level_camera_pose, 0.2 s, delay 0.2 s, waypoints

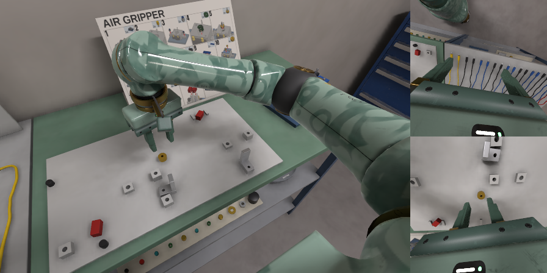R -106 378 316, 0 100 -1, -77 -1 -63, 38. L -447 195 -116, -1 100 0, -88 0 -48, 110. Base. Head -29 49. Camera 1318, 0 75 66, 100 0 0
R473594329500600499423499437038 L388549221499600500412500452110 B500500500 E500500

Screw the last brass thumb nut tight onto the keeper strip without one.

R471600329499600500424499435037
